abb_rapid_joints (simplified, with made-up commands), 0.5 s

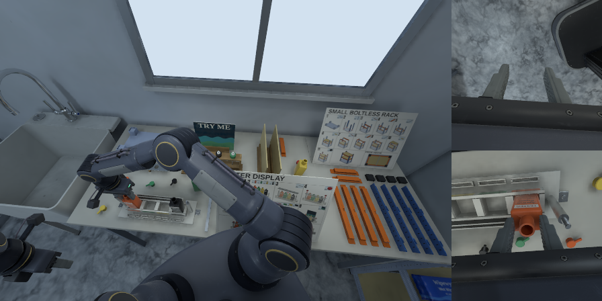R joints -36 80 17 53 -36 67 -89, 473 216 119, 1 0 -100, 49 87 0, 35. L joints 29 9 -7 122 -24 39 -48, 298 402 182, 0 0 -100, -50 -86 0, 50. Torso joints 592. Base. Head -25 52. Camera 41 -29 799, 56 -26 -79, -42 -91 0
T_ROB_R: MoveAbsJ [-36.2,80.0,17.5,52.7,-35.9,66.8,-89.2], v10, fine, tool0;
T_ROB_R: g_MoveTo 35.4;
T_ROB_L: MoveAbsJ [28.8,9.1,-6.9,122.1,-24.1,39.5,-48.2], v10, fine, tool0;
T_ROB_L: g_MoveTo 49.8;
Set_torso [591.9];
Set_base [0.0,0.0,0.0];
Set_head [-24.9,52.1];

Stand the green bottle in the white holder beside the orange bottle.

T_ROB_R: MoveAbsJ [-36.4,78.2,17.7,53.5,-35.5,68.0,-89.2], v20, fine, tool0;
T_ROB_R: g_MoveTo 54.4;
T_ROB_L: MoveAbsJ [28.7,9.1,-6.9,122.1,-24.1,39.5,-48.2], v10, fine, tool0;
Set_base [0.0,-0.1,0.0];
Set_head [-24.8,52.1];
